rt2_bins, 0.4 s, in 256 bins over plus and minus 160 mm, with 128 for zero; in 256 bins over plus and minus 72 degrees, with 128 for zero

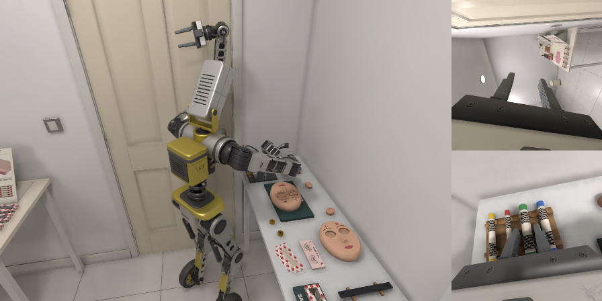R 570 -143 35, 58 -36 -73, -53 -85 0, 30. L 129 241 785, -81 57 -15, -6 -33 -94, 50. Base. Camera -660 -871 960, 60 62 -51, 71 -71 -3

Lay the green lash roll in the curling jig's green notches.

0 133 125 122 128 128 128 186 128 128 128 128 128 128 139 128 128 128
